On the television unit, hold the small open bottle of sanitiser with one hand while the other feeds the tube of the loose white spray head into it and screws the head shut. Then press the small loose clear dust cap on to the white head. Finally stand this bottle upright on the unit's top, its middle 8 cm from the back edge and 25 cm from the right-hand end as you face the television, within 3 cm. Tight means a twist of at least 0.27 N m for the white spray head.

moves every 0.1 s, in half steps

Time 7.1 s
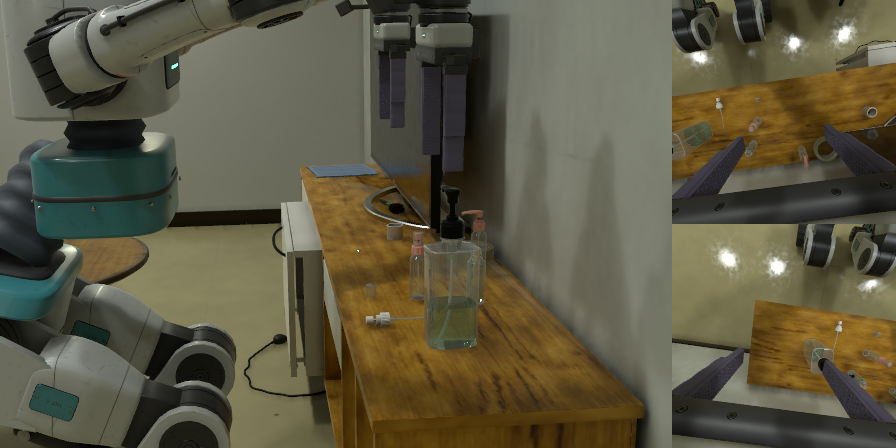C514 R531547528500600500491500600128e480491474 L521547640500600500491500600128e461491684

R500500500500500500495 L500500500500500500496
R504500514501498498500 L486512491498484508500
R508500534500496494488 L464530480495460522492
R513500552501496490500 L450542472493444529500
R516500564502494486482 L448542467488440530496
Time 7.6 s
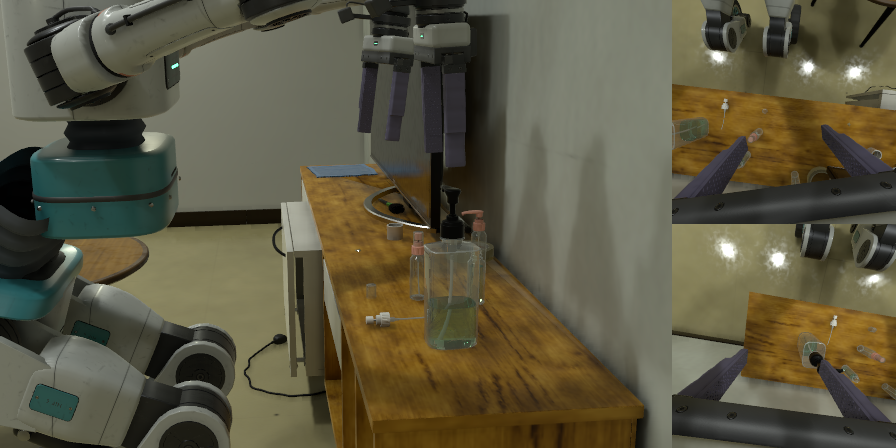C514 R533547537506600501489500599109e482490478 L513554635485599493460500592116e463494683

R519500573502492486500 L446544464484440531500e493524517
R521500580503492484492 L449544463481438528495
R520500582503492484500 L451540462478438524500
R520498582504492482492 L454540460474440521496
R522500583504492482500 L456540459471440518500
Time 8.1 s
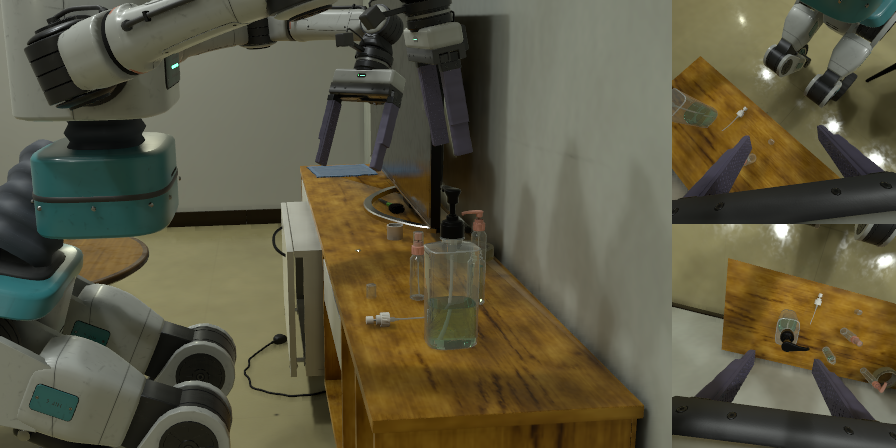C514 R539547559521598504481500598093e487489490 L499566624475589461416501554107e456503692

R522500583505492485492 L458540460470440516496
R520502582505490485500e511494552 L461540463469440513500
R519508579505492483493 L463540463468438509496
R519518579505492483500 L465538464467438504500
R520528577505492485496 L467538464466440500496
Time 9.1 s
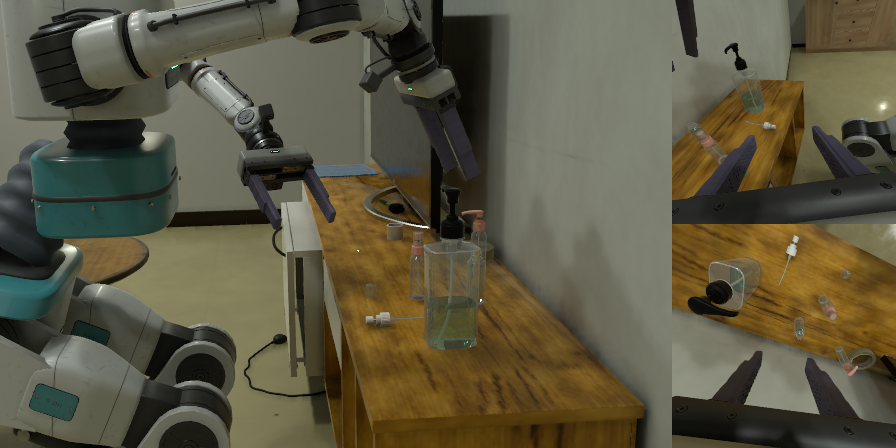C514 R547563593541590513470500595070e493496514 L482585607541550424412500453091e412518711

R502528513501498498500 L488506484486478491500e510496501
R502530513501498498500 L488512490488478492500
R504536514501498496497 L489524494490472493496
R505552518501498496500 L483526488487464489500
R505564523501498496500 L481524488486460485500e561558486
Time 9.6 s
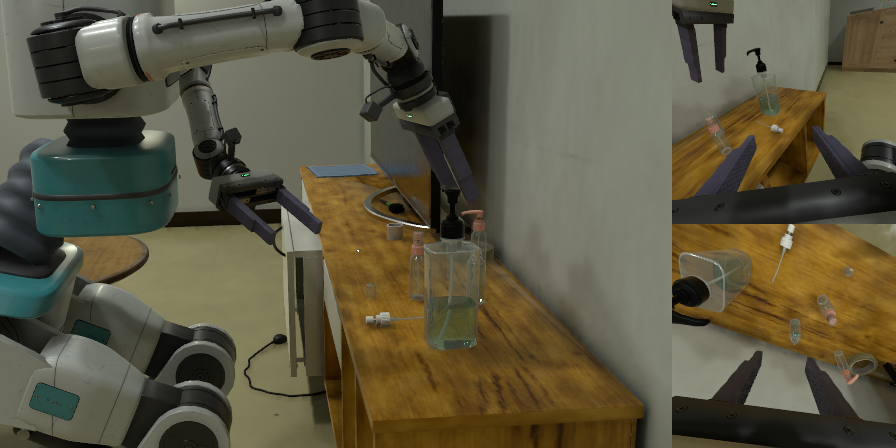C514 R548574597543589515468500595069e494501517 L478590604565536433429500430091e417523710

R507572525502498494495 L487514494489472488500e545552485
R506572527502498494497 L494504498494486494496e516532490
R504562522502498494500 L498502499497490497500
R503552518503498497500 L499504497499492497500e504522493
R505540512501498498500 L497506497497494497500
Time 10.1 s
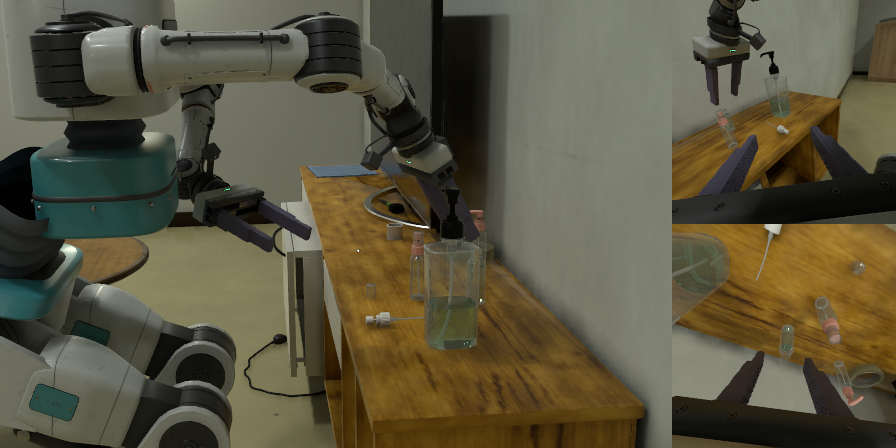C514 R550591603546587517466500594064e494512524 L476592603576529441439500421086e424533707

R503528511501498498500 L496504499497492497500
R502518507 L496504499497492497500e498524493
R501510503 L496504499499494497500
R499504502 L498502499499496497500
hold
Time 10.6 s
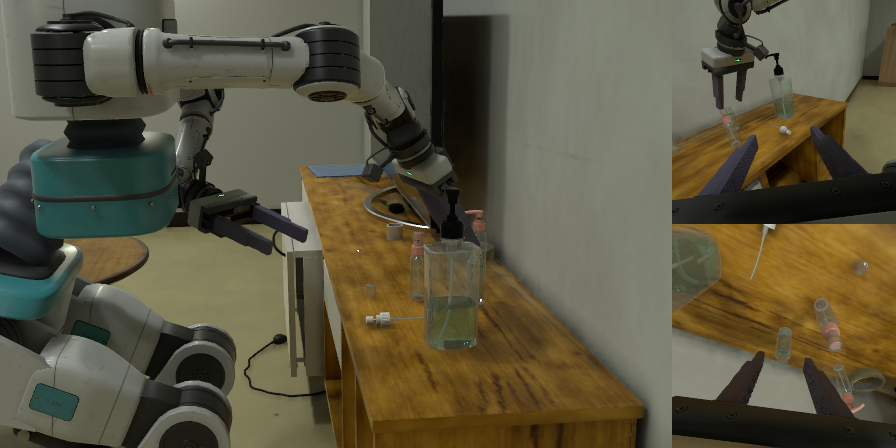C514 R550595605547587517465500594064e494515526 L475593603580525445443500418086e424538705

hold
R502502501 L503504499
R512516502 L516514488502500501500e506518494
R522534505 L533526477e517532485
R525542508501500498500 L543532470e531538474
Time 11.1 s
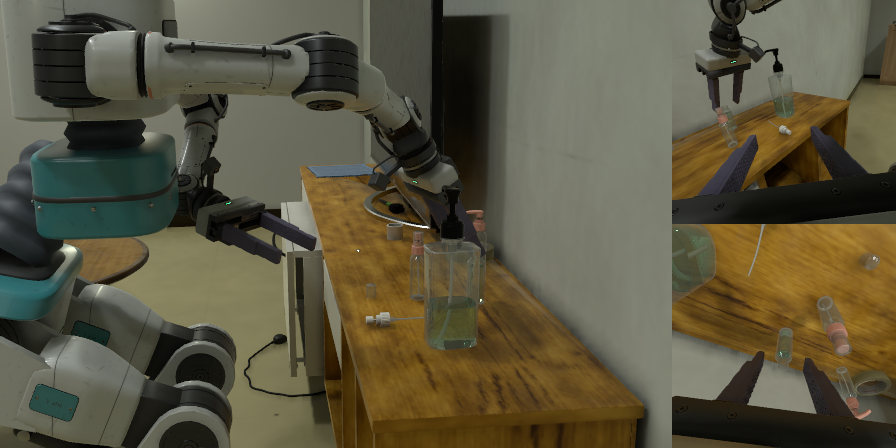C514 R553600605547587517466500594064e493518528 L480597599580526445443500418086e426542703

R525542508 L548534467
R520538509 L546528468
R517530505500500500463 L543520471
R510516503 L535514475
R502500501 L527510479
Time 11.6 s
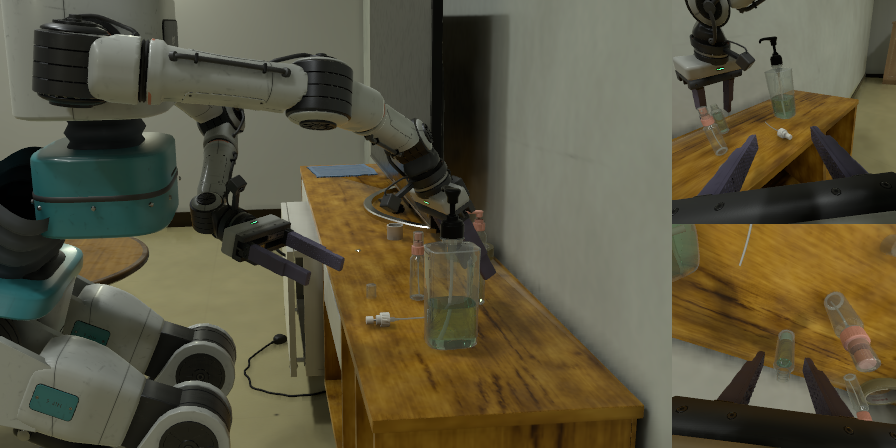C514 R558608607547587517466500594062e491525534 L491603592580526445443500418086e436550695

R500472500 L516504488
R496446499500498500500
R480426498500496500500
R464416493500494500500
R451418491500492500494
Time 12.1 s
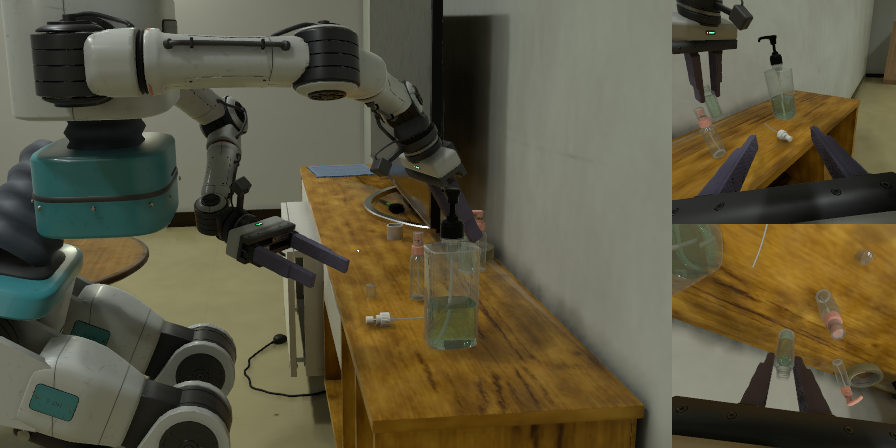C514 R552590606547586519462500593031e494514527 L493603590579526445443500418086e437551694

R438426489500488500500
R426440487499486502500
R415454484499486502500
R407470483499484502500
R403484482499482502500
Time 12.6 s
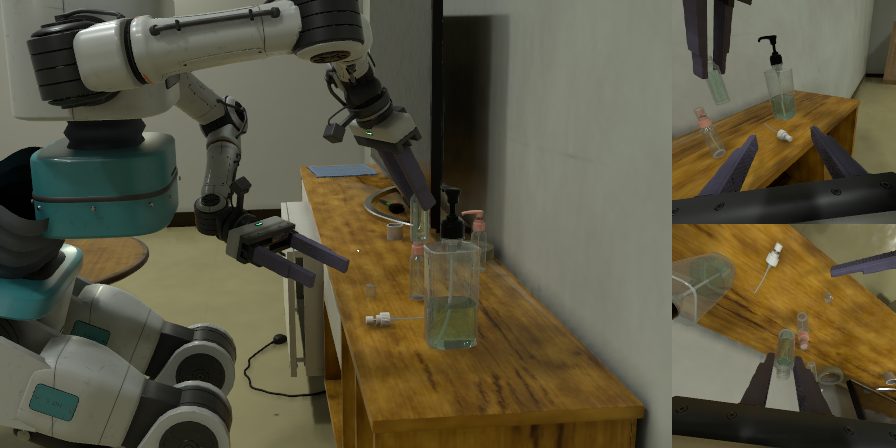C514 R530577602544586526449500586031e494502513 L493603590579526445443500418086e437551694

R403496482499482502500
R401500481499482502500
R401502481500482500500e495484477
R400502483500482500500
R400504483499482502500
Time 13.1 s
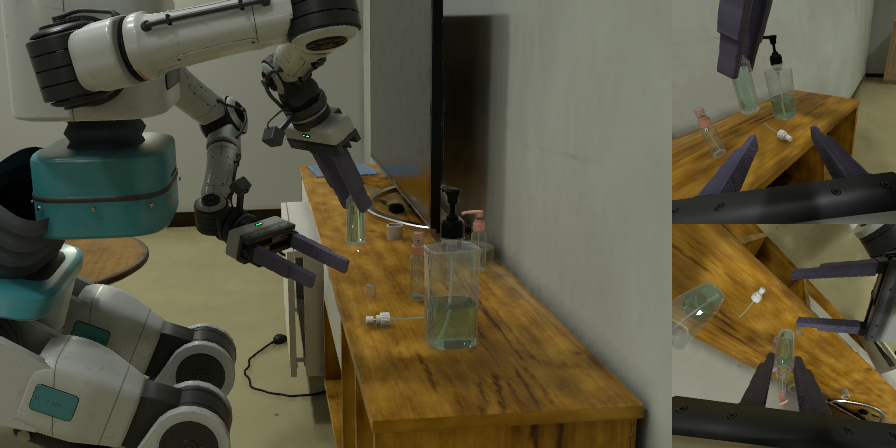C514 R502577597539586533435500576031e493498505 L493603590579526445443500418086e437551694

R407510483499484502500
R431532487499488502500
R456556492499492502500
R480566498
R494564500500498500500 L500500500500500500480
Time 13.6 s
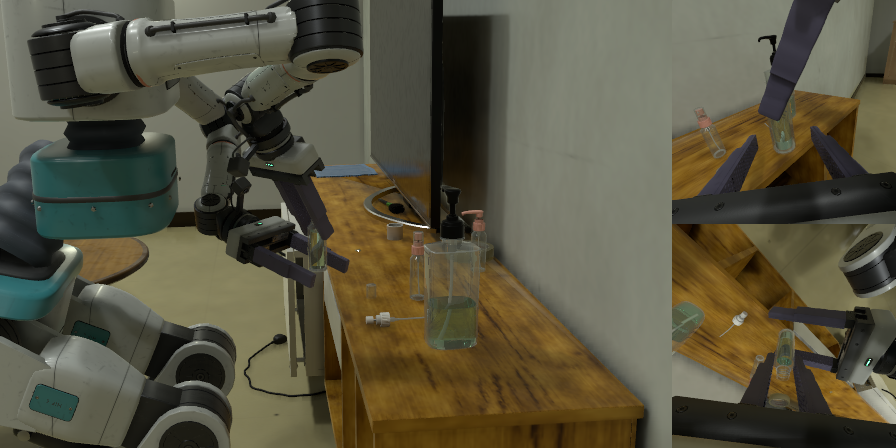C514 R489589595535586536429500571031e494504506 L493603590579526445443500418086e437551694

R500552500
R500534500
R500516500
hold
hold
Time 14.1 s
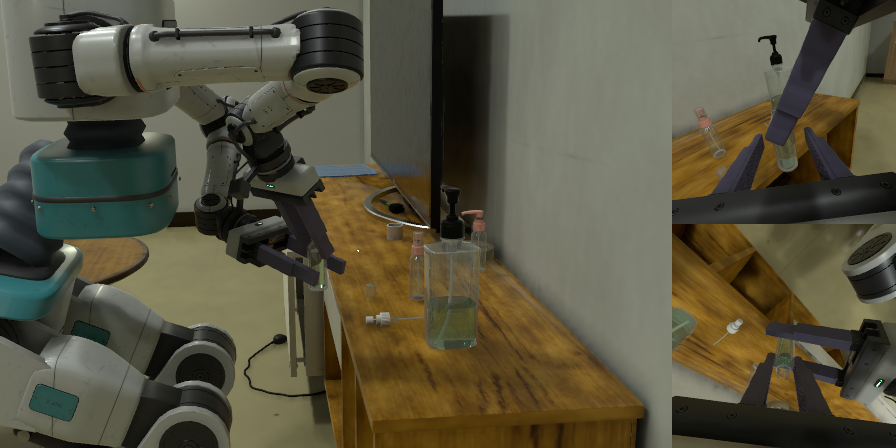C514 R489596595535586536429500570031e495510507 L493603590579526445443500418066e437551694

L500502500500500500482
hold
hold
hold
L500498500500500500460
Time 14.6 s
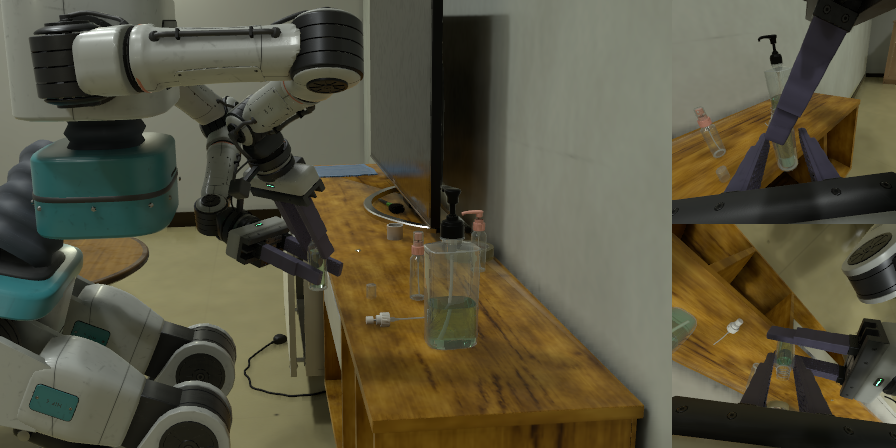C514 R489596595535586536429500570031e495510507 L493604590579526445443500418037e437551694

L500498500500500500460
L500500500500500500469
hold
hold
hold
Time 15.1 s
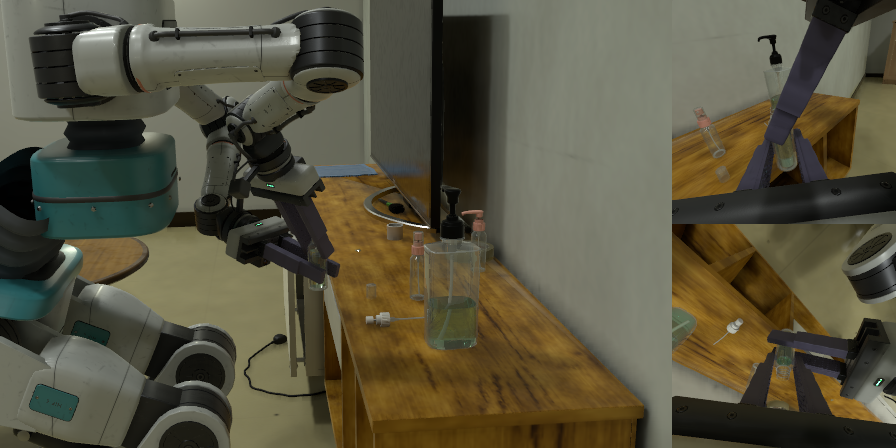C514 R489595595535586536429500570031e495510507 L493604590579526445443500418030e437551694

hold
hold
R500500500500500500519
hold
hold
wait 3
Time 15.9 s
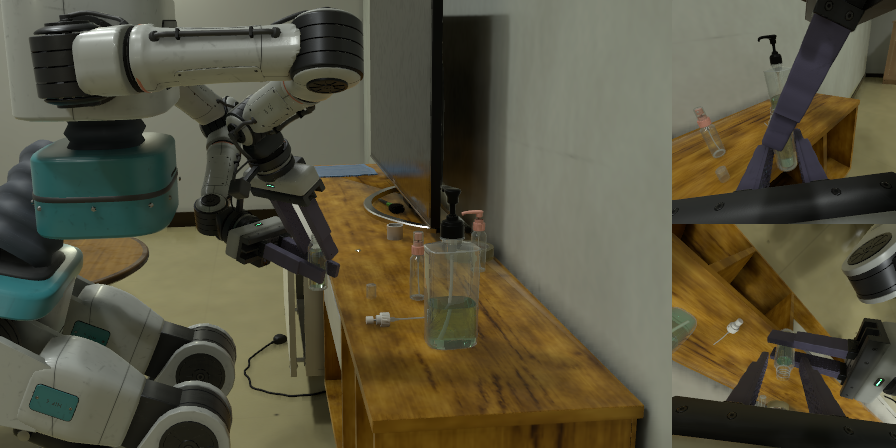C514 R489596595535586536429500570050e495510507 L493604590579526445443500418030e437551694

R500486500
R500458500
R509438492497508501500
R526432479497524503500
R544450466497542503500
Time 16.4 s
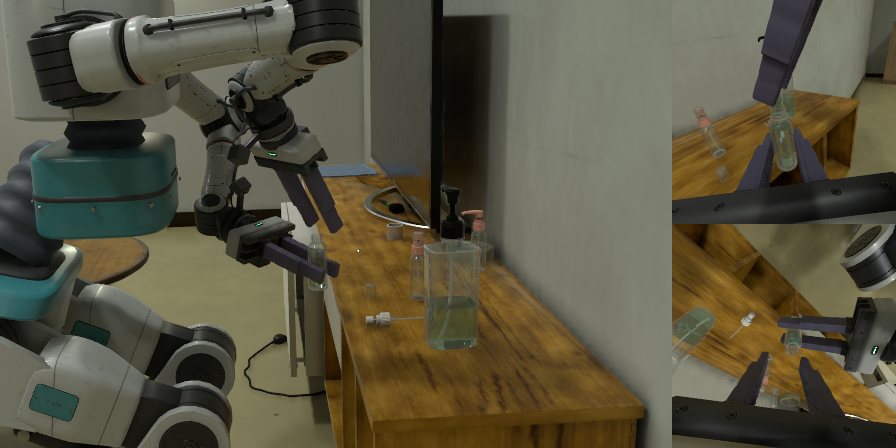C514 R491584593537587532435500576050e494502505 L493604590579526445443500418030e437551694

R564480451496558505500
R569522446496564507500
R559564452498558508500e506536508
R545594464498544506497e507550517
R533608475499530502500
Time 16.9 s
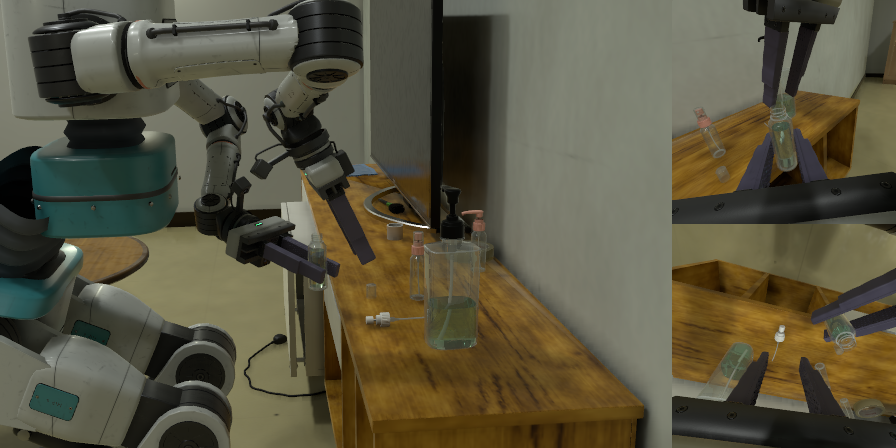C514 R507593580542590508482500598050e494507506 L493603590579526445443500418030e437551694

R523600486500518500500
R518574495500508500500 L500500500
R513542498
R506518500
hold
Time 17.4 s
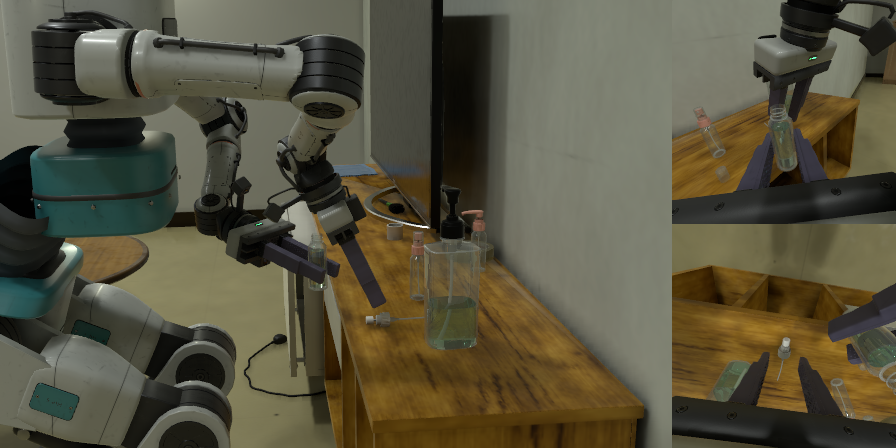C514 R512611578543590504491500600047e494518508 L493604590579526445443500418030e437551694

hold
hold
hold
R506510502499502510500
R514522502498502518500
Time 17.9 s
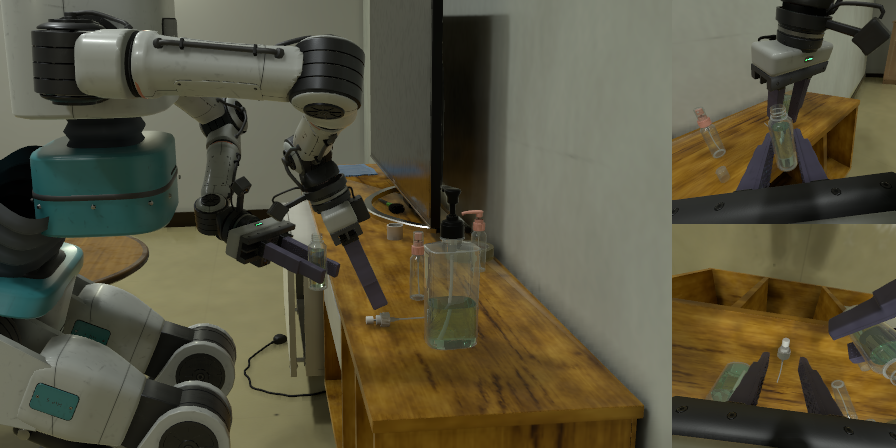C514 R513612578538592503491500600047e494518508 L493604590579526445443500418030e437551694

R516532501500500515500
R515536500
R512534502
R510526501500500500460
R504516501500500500460
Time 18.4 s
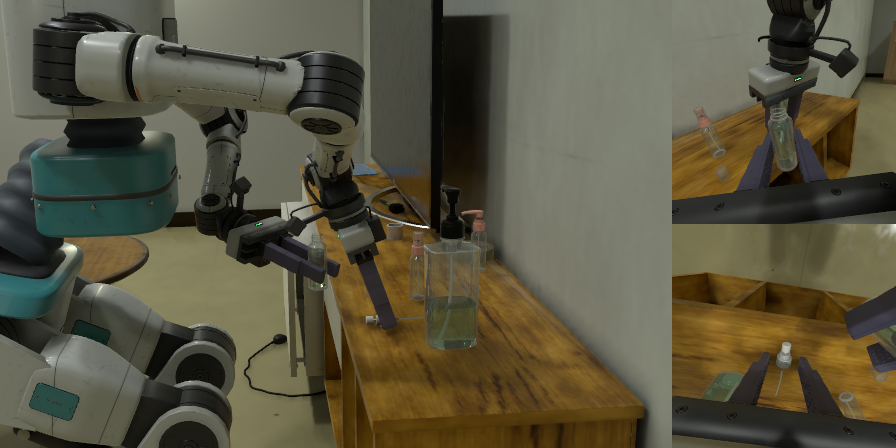C514 R516621578533594503491500600047e494523509 L493604590579526445443500418030e437551694

R502504501500500500460
hold
R501500498500500500460
R500500500
R500496500
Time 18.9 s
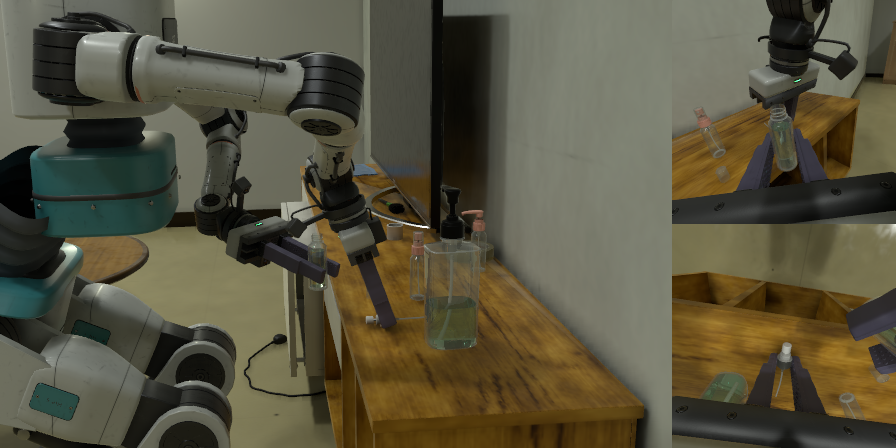C514 R516621578533594503491500600022e494523510 L493604590579526445443500418030e437551694

R499472502500502500500
R497448501500508506500
R487436507499522523500
R477432512501538538500
R467434517504546547500
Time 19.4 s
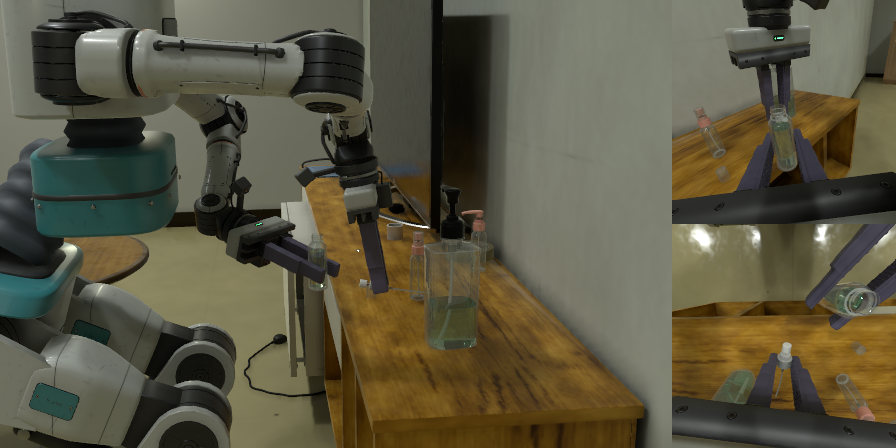C514 R513605580514599499513500599022e495517510 L493604590579526445443500418030e437551694

R467440519510548549500 L500500500
R467444519514548548500
R467444519517550547500
R467444519522550545500
R467444519527548542500
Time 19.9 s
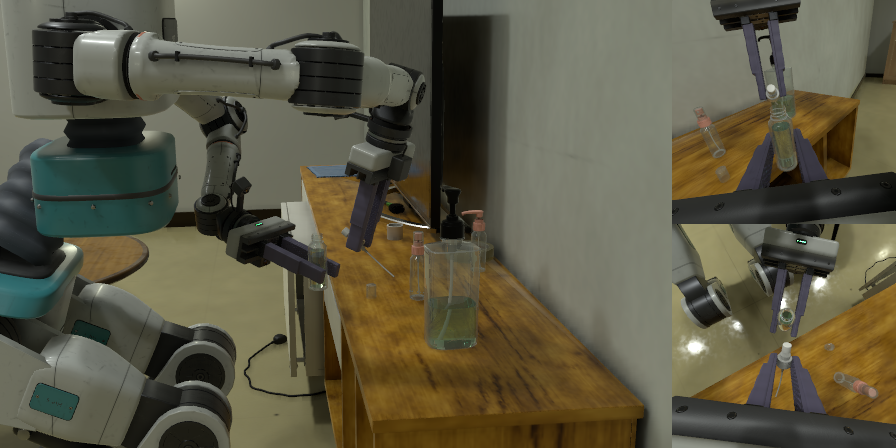C514 R504589586473594519557500582022e494518505 L493604590579526445443500418030e437551694

R468444521532548539500
R468442521535548536500
R470442522538550533500
R470442522541550530500
R470442522544548526500
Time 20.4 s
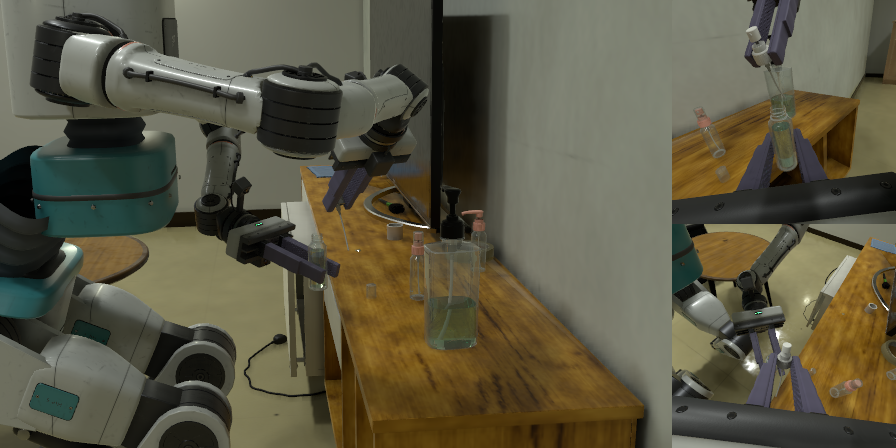C514 R495573592466569565589500546022e487526483 L493604590579526445443500418030e437551694

R471442520548548521500
R473442521547548517500e437532415
R475448519544544512500e440526431
R481480513534530506500e455526456
R490512505518516504500e472526481
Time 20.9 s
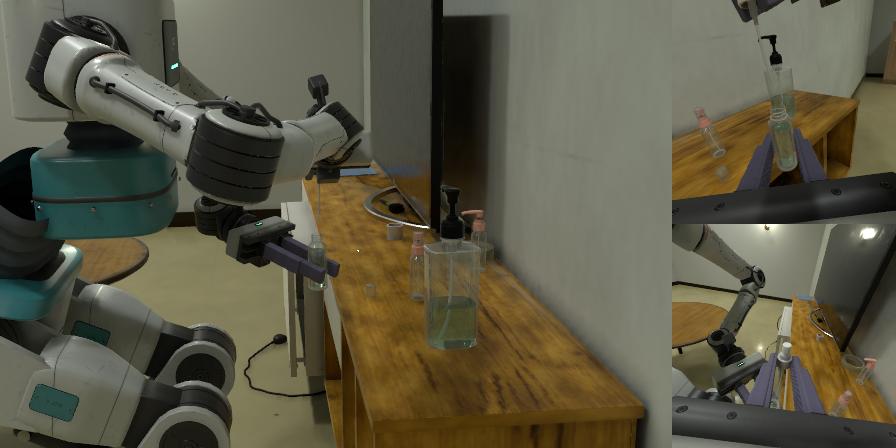C514 R489563596490536593599500511022e472534463 L493604590579526445443500418030e437551694

R497518503506506502500
hold
hold
hold
R502514501501500498500
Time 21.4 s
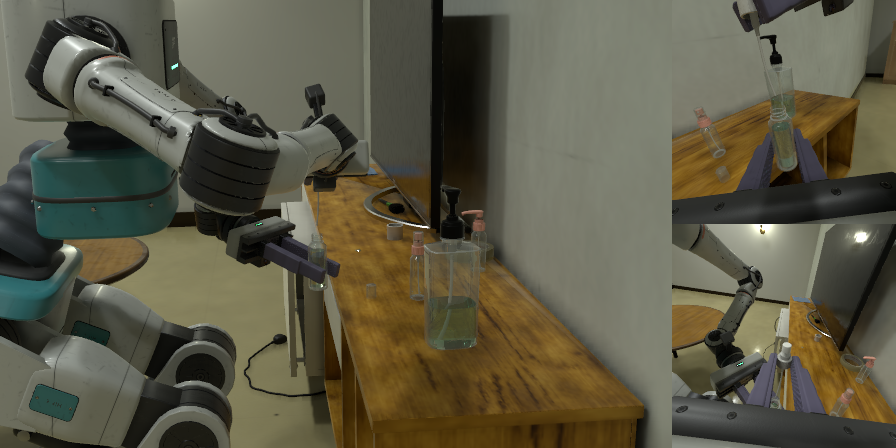C514 R489565596491535593600500509022e470537462 L493604590579526445443500418030e437551694

R502528501
R501542498503500499500
R497552495
R495560494500500500500
R497560495
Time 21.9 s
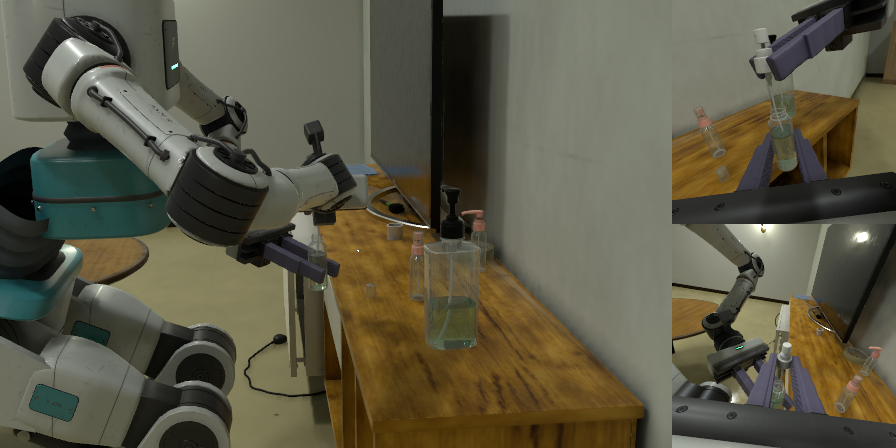C514 R488577596492534594600499509022e467544463 L493604590579526445443500418030e437551694

R497552495
R497540497
R500524500
hold
R501500498
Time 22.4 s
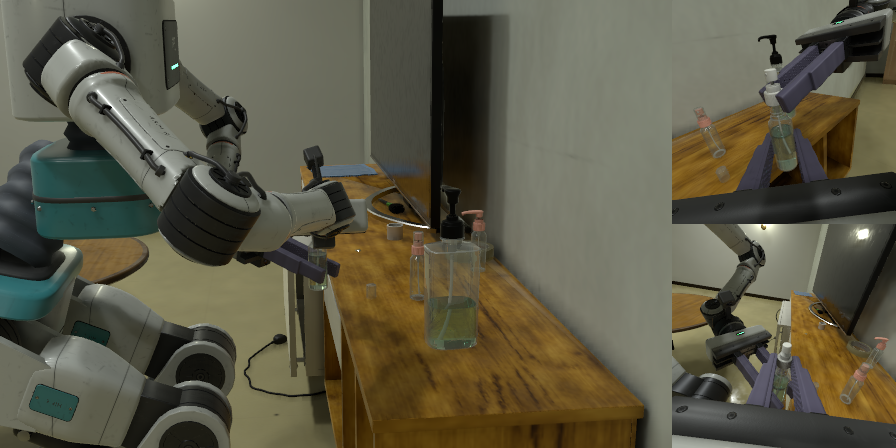C514 R488586595491534594600500509022e464550464 L493604590579526445443500418030e437551694

hold
hold
R500506500
R498510499
R498514499
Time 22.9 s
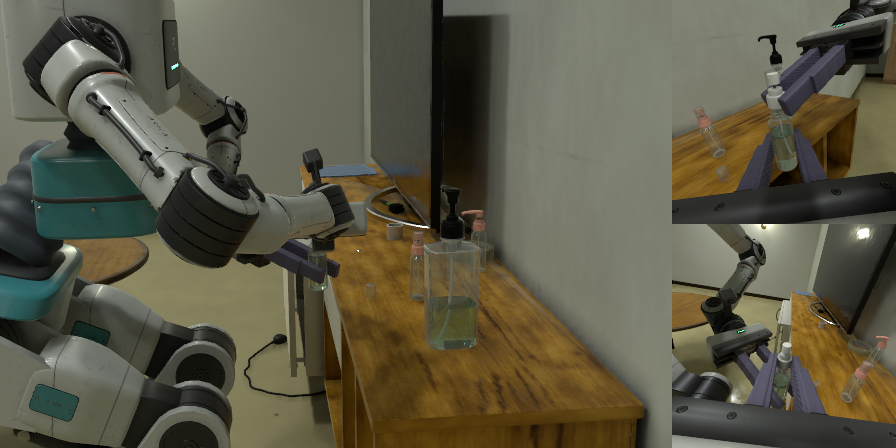C514 R488587595492534594600500509022e464550464 L493604590579526445443500418030e437551694

R500514500500500500515
hold
R501508498
hold
R501508498497500501500
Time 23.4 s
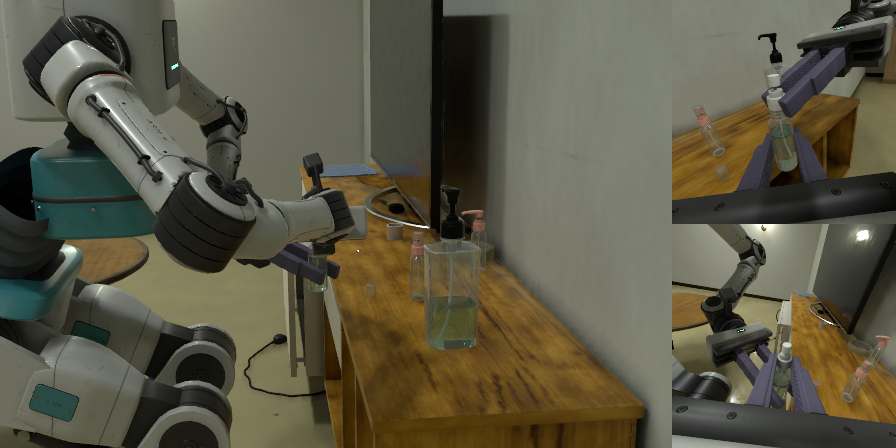C514 R488588595491533594600499509022e463551464 L493604590579527445443500418030e437551694

hold
hold
hold
R499500502496500499500
R497500501480500498500e534460505
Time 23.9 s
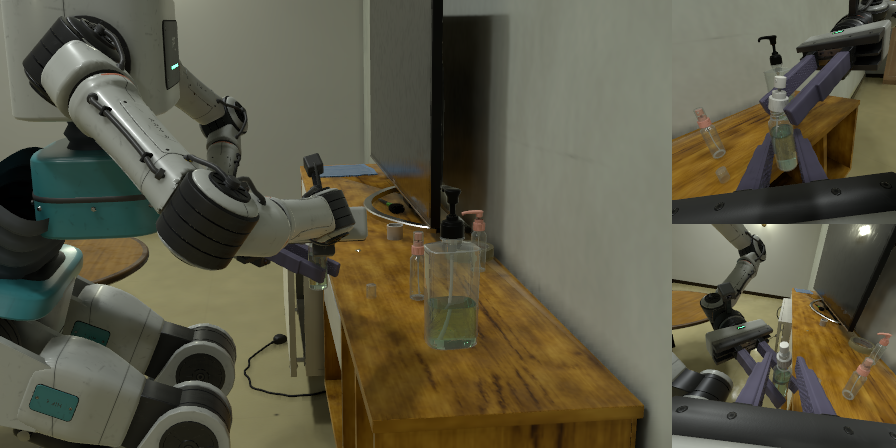C514 R487589595491537593600500509037e464551464 L493603590579526445443500418030e437551694

R497498501463498497500
R498498499451498495500e573414529
R501502498442500496500
R503504497437502495500
R503504497429502492500
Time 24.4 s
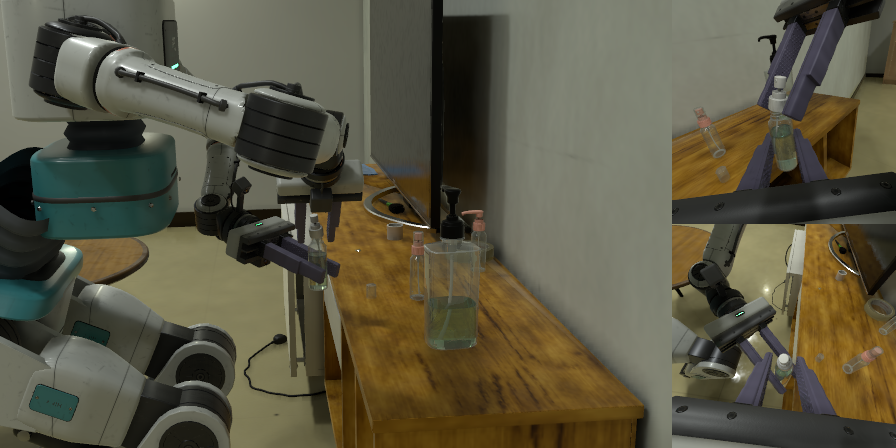C514 R487589595493574567599500510037e483530475 L493604590579526445443500418030e437551694

R503502497423502492500
R503502497425502493500
R500500494428500494500
R497498495447500496500
R498498499470500497500
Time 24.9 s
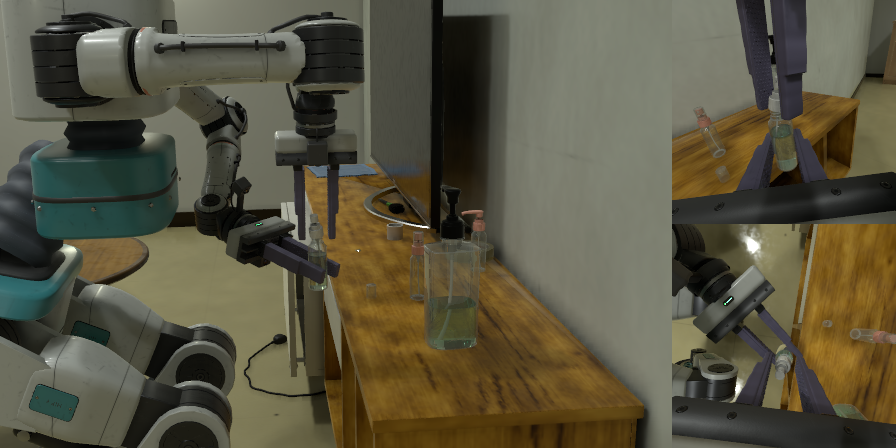C514 R488589594499600506600500509037e495512514 L493604590579526445443500418030e437551694

R501500498484500497500
R498500499490494499500
R500500500496464499500
R500502500500428500500
R500502500500410500500e500498500
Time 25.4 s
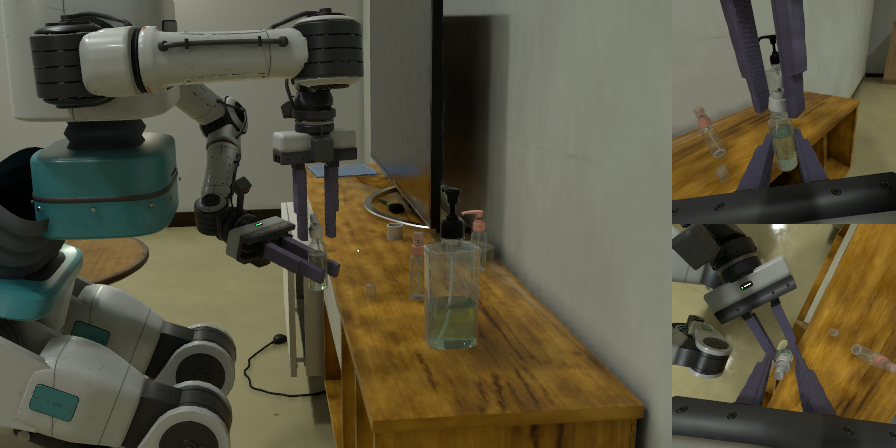C514 R488589594500600500593500537037e495511520 L493604590579526445443500418030e437551694

R500500500500406500500
R500498500500406500500
R500500500500406500500
R500500500500406500500
R500500500500406500500
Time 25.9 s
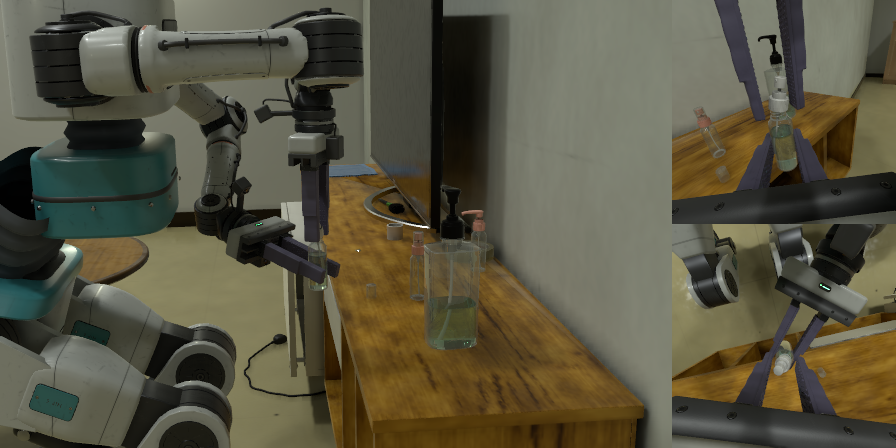C514 R488589594500600500529500596037e495511520 L493604590579526445443500418030e437551694

R500500500500406500500
R500500500500410500500
R500500500500442500500
R500500500500478500500
hold
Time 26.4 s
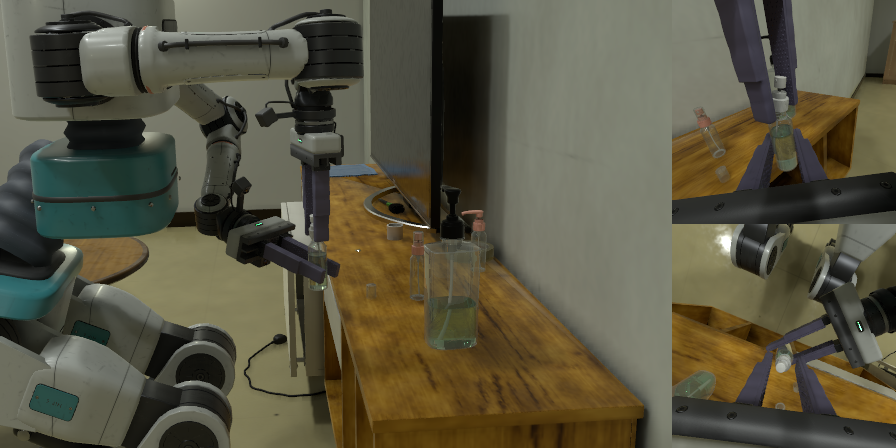C514 R488589594500600500467500594037e495511520 L493604590579526445443500418030e437551694

hold
hold
R499500502500508500500
R499500502500548500500
R500500500500580500483
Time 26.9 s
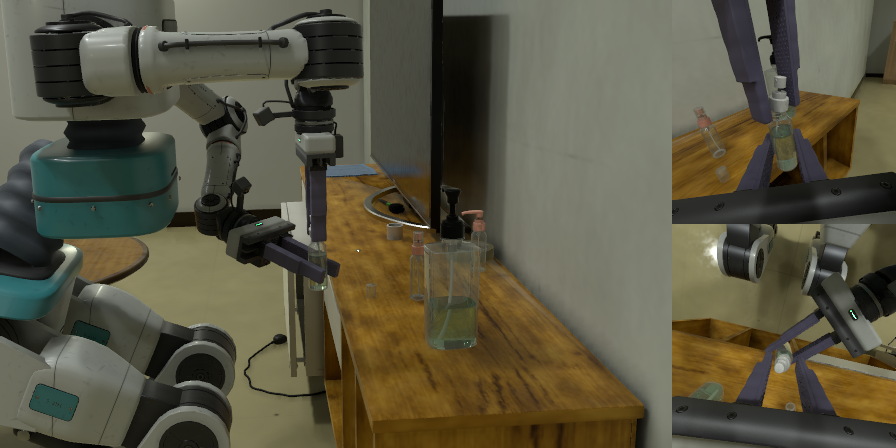C514 R488589594500600500491500600037e495511520 L493604590579526445443500418030e437551694

R500500500500560500500
hold
hold
hold
hold
